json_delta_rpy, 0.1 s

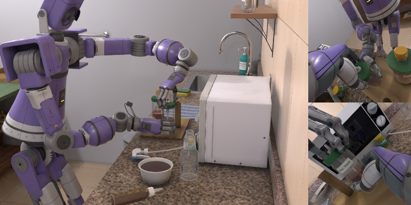R 473 159 60, 59 78 -21, 80 -60 1, 47, tips 16 12 124, 22 73 125, 4 75 125, -13 77 122. L 468 159 152, 0 1 -100, 63 78 1, 63, tips 15 -8 125, 22 -86 126, 4 -85 126, -12 -79 122. Base. Camera 763 -1443 646, -21 93 -29, 98 21 -1

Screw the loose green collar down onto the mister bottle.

{"right": {"grip": 0.33}, "left": {"position": {"x": 0.0, "y": 0.2, "z": -0.7}, "rotation": {"roll": 0.2, "pitch": 0.0, "yaw": 10.5}, "grip": 0.75, "index": {"index_x": 0.0, "index_y": 0.9, "index_z": 0.0}, "middle": {"middle_x": 0.0, "middle_y": 1.1, "middle_z": 0.0}}}
